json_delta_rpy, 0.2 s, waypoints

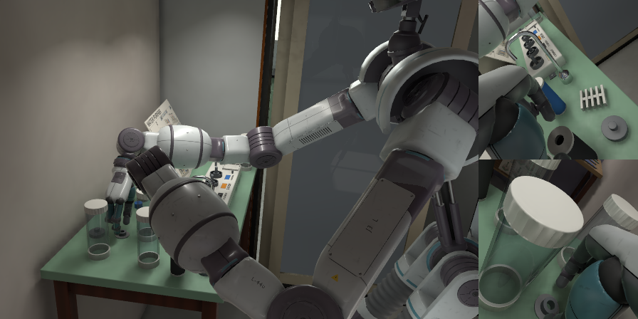R 821 26 40, 0 3 -100, 1 100 3, 24, tips 21 28 153, 22 89 155, 8 54 93. L 601 158 114, 0 0 -100, 1 100 0, 30, tips 24 -23 135, 24 -93 137, 9 -54 93. Base. Camera 315 1028 663, 15 -93 -34, -98 -18 6

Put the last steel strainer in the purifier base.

{"right": {"position": {"x": 0.1, "y": 0.0, "z": -7.6}, "rotation": {"roll": 0.1, "pitch": 0.4, "yaw": -0.5}, "grip": 0.14, "thumb": {"thumb_x": 0.0, "thumb_y": 6.0, "thumb_z": 0.0}, "index": {"index_x": 0.5, "index_y": -7.7, "index_z": 0.0}, "middle": {"middle_x": 0.0, "middle_y": 0.0, "middle_z": -0.6}}, "left": {"position": {"x": 0.0, "y": -0.2, "z": 0.0}, "rotation": {"roll": 0.0, "pitch": 0.1, "yaw": 0.5}, "thumb": {"thumb_x": -0.7, "thumb_y": 0.8, "thumb_z": -0.4}, "index": {"index_x": -0.1, "index_y": 0.8, "index_z": -1.0}, "middle": {"middle_x": 0.0, "middle_y": -0.5, "middle_z": -0.6}}, "base": {"forward": 0.1, "left": 0.1, "turn_left": 0.0}}
